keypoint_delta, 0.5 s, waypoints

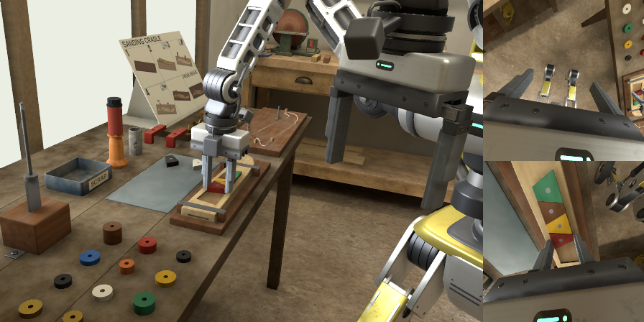R -23 388 823, 0 100 0, 92 0 -39, 40. L 150 162 396, 0 100 0, -58 0 82, 110. Camera 439, 3 37 93, 100 -7 0

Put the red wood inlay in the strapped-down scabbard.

R500501501486501505514501494 L500500500500500500500500500
